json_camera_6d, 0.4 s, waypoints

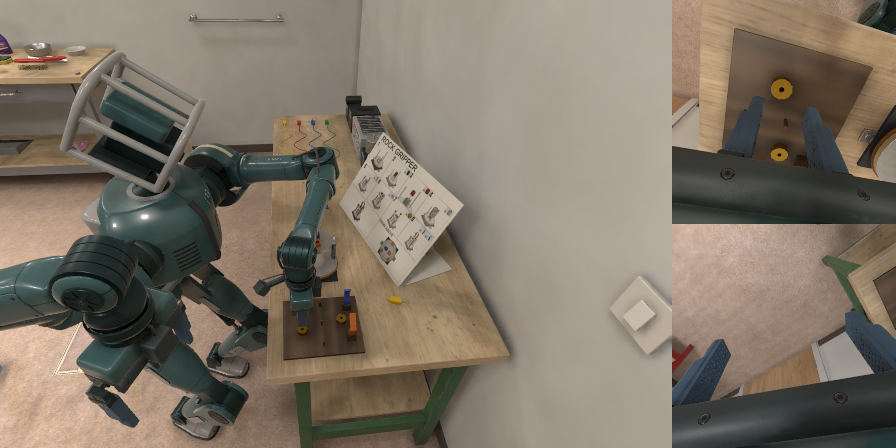R -244 206 495, -3 75 66, 29 -62 73, 110. L -82 214 862, -3 75 66, -14 -66 74, 38. Base. Camera 820, 3 -75 -66
{"right": {"position": [-0.244, 0.206, 0.495], "rotation": [-0.957, -0.210, 0.199, 0.288, -0.625, 0.726], "gripper": 0.110}, "left": {"position": [-0.082, 0.214, 0.862], "rotation": [-0.989, 0.071, -0.129, -0.143, -0.661, 0.736], "gripper": 0.038}, "base": [0.000, 0.000, 0.000]}

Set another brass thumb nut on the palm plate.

{"right": {"position": [-0.244, 0.205, 0.495], "rotation": [-0.957, -0.210, 0.198, 0.287, -0.625, 0.726], "gripper": 0.110}, "left": {"position": [-0.084, 0.259, 0.899], "rotation": [-0.987, 0.078, -0.137, -0.154, -0.655, 0.739], "gripper": 0.038}, "base": [0.000, 0.000, 0.000]}
